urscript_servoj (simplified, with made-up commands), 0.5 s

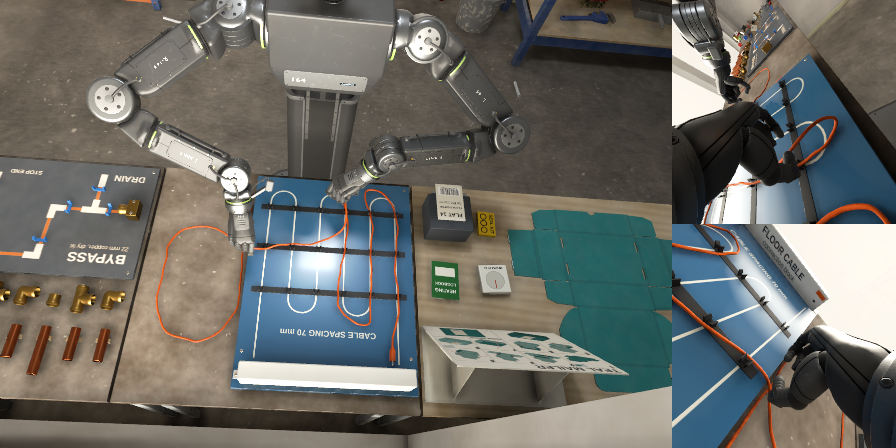R joints 69 54 -110 123 17 -59 85, 431 -164 58, 0 -2 -100, 98 20 0, 13, tips 14 21 91, 14 57 91, 6 36 62, -8 34 55, -18 33 50. L joints 35 56 -81 138 33 -51 8, 280 72 73, 8 2 -100, -26 97 0, 13, tips 15 -22 90, 14 -58 91, 6 -36 62, -9 -34 56, -18 -33 50. Torso joints 782. Base. Camera 914 -16 1137, -46 6 -89, -4 100 9
right: servoj([1.2118, 0.9489, -1.9220, 2.1464, 0.3010, -1.0249, 1.4796])
right: rq_move(214)
right: set_thumb([0.014, 0.021, 0.091])
right: set_index([0.014, 0.057, 0.091])
right: set_middle([0.006, 0.036, 0.062])
right: set_ring([-0.008, 0.034, 0.055])
right: set_little([-0.018, 0.033, 0.050])
left: servoj([0.6046, 0.9776, -1.4087, 2.4132, 0.5730, -0.8892, 0.1370])
left: rq_move(215)
left: set_thumb([0.015, -0.022, 0.090])
left: set_index([0.014, -0.058, 0.091])
left: set_middle([0.006, -0.036, 0.062])
left: set_ring([-0.009, -0.034, 0.056])
left: set_little([-0.018, -0.033, 0.050])
set_torso([0.782])
set_base([0.000, 0.000, 0.0000])

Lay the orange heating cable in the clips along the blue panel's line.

right: servoj([1.1255, 0.8701, -1.9325, 2.0458, 0.2051, -1.0308, 1.5803])
right: set_ring([-0.008, 0.034, 0.056])
right: set_little([-0.018, 0.032, 0.049])
left: servoj([0.4806, 0.9524, -1.3778, 2.3905, 0.3638, -0.9120, 0.3117])
left: set_thumb([0.015, -0.021, 0.091])
left: set_ring([-0.009, -0.034, 0.055])
set_base([0.000, 0.000, -0.0001])
